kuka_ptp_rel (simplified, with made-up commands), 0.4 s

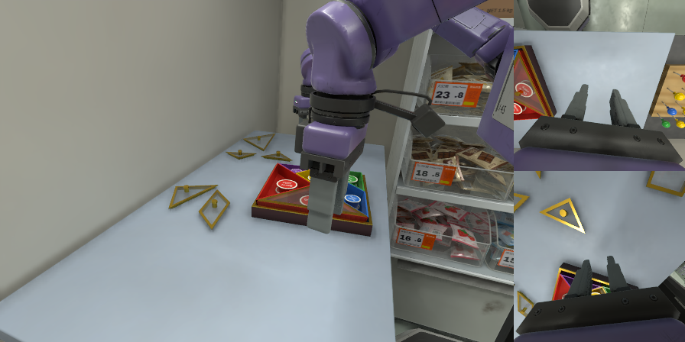R joints 129 20 32 91 116 66 73, 538 -171 100, 1 0 -100, -79 -61 0, 30. L joints 167 50 5 120 -38 -75 40, 415 340 155, 1 0 -100, 18 98 0, 41. Torso joints 727. Base. Camera 387 675 355, 32 -86 -40, -93 -36 1

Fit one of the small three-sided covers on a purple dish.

R: PTP_REL {A1 1.81, A2 0.74, A3 -0.25, A4 2.65, A5 -0.37, A6 -0.88, A7 1.50}
L: PTP_REL {A1 3.06, A2 0.57, A3 -1.81, A4 2.02, A5 -0.48, A6 -0.12, A7 0.57}
SET_base({forward 89.1, left 0.0, turn_left 0.00})
